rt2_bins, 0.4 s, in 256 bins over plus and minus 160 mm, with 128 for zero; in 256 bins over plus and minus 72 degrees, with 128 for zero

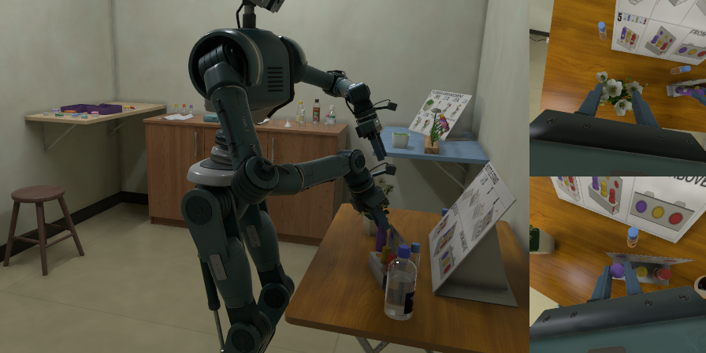R 442 -59 134, 41 33 -85, 63 -78 0, 22. L 400 227 264, 42 0 -91, -2 -100 -1, 50. Base. Camera 542 -1323 576, -32 91 -25, 94 33 2

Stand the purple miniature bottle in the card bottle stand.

0 130 129 106 128 128 128 254 128 128 128 128 128 128 138 128 128 128
